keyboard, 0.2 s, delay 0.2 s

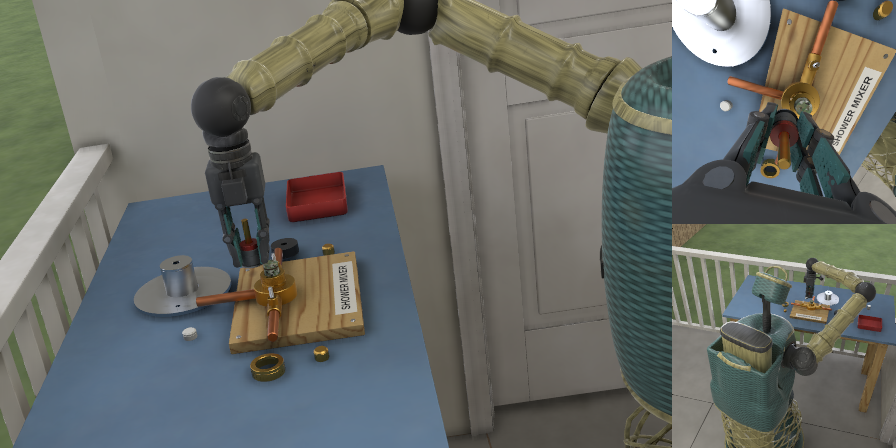R -222 580 1299, 0 100 0, 100 0 2, 28. Base. Camera 702, -6 39 92, 99 15 0

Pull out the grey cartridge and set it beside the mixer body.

> a30 f16 s30 x28
